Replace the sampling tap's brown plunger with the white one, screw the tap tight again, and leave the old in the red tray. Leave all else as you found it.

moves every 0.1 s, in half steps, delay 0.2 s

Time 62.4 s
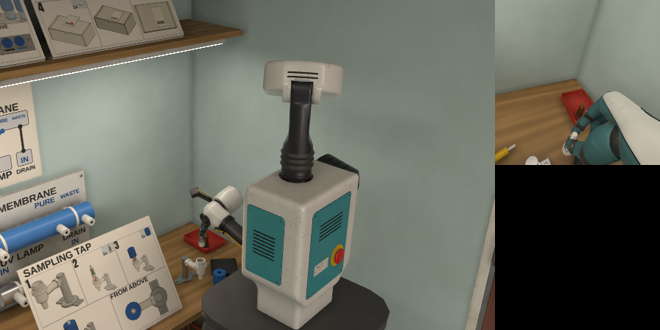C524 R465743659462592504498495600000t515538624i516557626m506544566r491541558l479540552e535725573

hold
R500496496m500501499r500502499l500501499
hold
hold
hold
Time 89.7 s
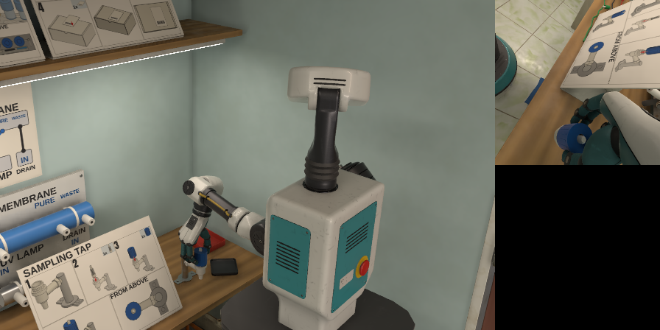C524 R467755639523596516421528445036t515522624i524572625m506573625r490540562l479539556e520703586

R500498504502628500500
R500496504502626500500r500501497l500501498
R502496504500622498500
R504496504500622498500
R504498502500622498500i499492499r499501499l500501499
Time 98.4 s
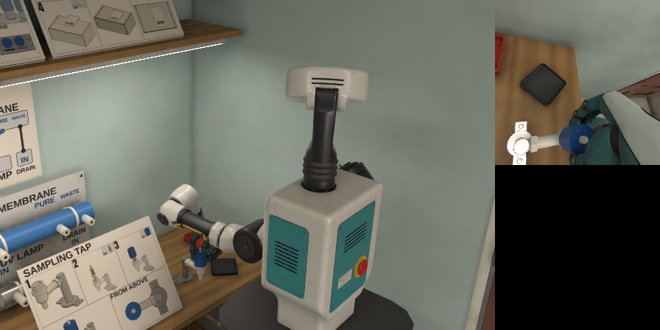C524 R467756640474596498594526521032t505523623i525568625m506573625r490543556l478541551e509702575

R507496493494502501500t499498500i500502500m500502500
Rt500496499i499504500m499504500
Rt503490499i499510500m499511500r500499502l500499502
Rt507480500i500522500m500519500r500497503l500499504
R500482498498488500500t508484501i499516500m500512500r500498506l500499503
R498456500500466500500t506493501i499508500m500504500r500499503l501499505
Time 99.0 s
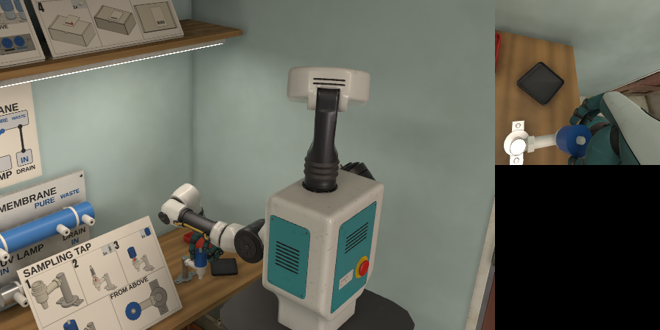C524 R468756639473596496594527519045t505517623i525574625m506579625r490543556l478541552e510702575

R500428500502442498500t504501501i499500500r500500502
R502412498504424498500r500500502l501499504
R514416495514414497500l500500502
R531432495530410499500r500500502
R547452492544412500500r500500502l500500501
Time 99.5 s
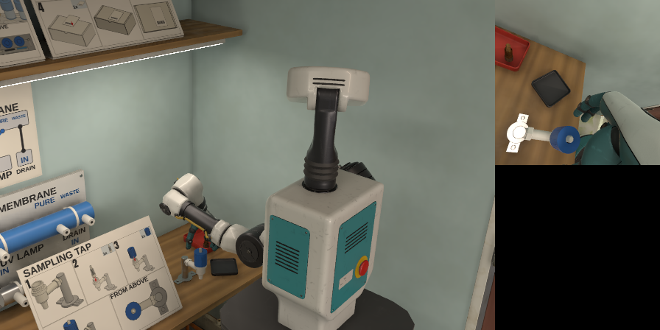C524 R468744640477596488582526551071t514504624i524590625m506590625r490540562l479539558e511705573

R555460493550414501500r500500502
R557462493552418503500r500500502
R559464495554418503500
R553468495550424505500
R543474496540438504500
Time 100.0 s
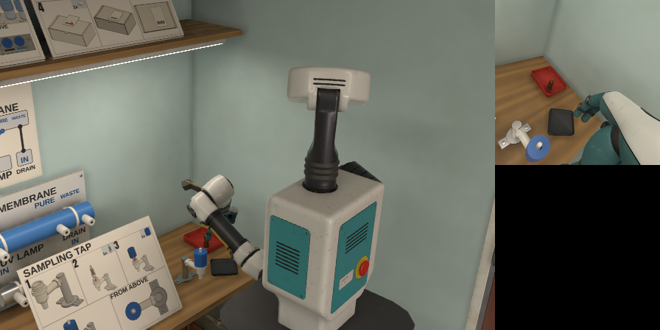C524 R479731640481598507523498597071t515504625i524590625m506590625r490540565l479539560e528721557

R526482496526460502500
R510490497512480501500
hold
R496498498
hold
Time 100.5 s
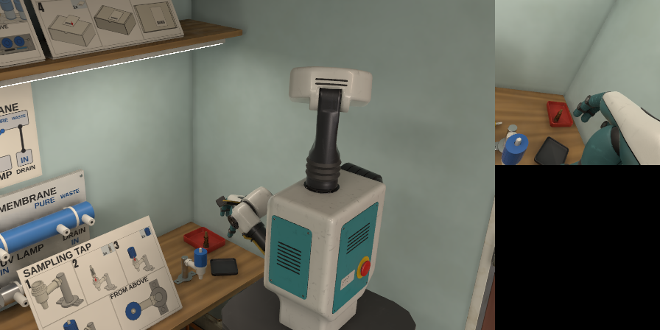C524 R489726640472593524479469593071t515504625i524590625m506590625r490540566l479539560e552728552

hold
hold
hold
R500498500
hold
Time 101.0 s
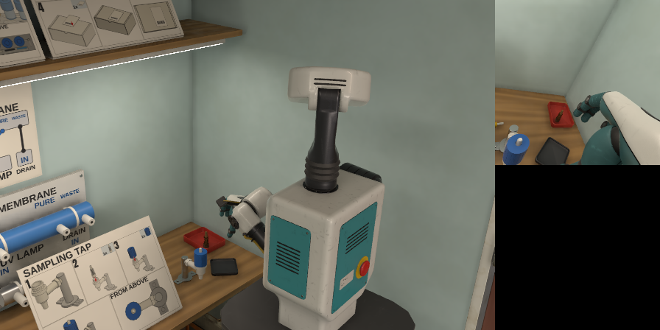C524 R488726640471593524478469593071t515504625i524590625m506590625r490540566l479539560e553728552

hold
hold
hold
hold
hold
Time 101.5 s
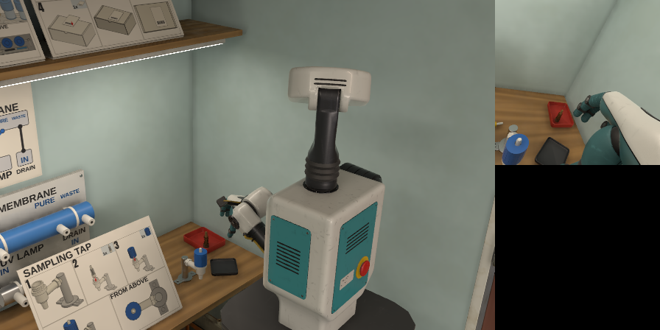C524 R488726640471593524478469593071t515504625i524590625m506590625r490540566l479539560e553728553

hold
hold
hold
hold
hold
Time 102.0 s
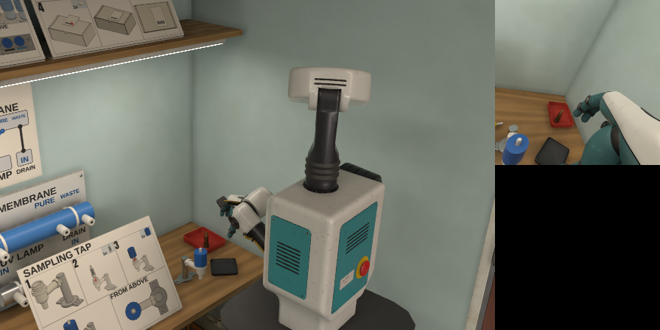C524 R488726640471593524478469593071t515504625i524590625m506590625r490540566l479539560e553728553

done
